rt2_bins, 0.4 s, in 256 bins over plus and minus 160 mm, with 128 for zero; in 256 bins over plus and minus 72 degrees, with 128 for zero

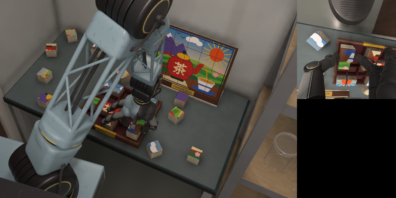R 446 -137 90, 0 10 -100, 3 99 10, 41, tips 0 -33 176, 30 113 166, 0 31 178, -30 114 165. Base. Camera -281 -322 1242, 60 12 -79, 27 -96 6

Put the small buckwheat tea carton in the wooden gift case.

0 128 128 118 128 128 128 211 128 128 128 128 128 128 128 128 128 128 128 128 128 128 128
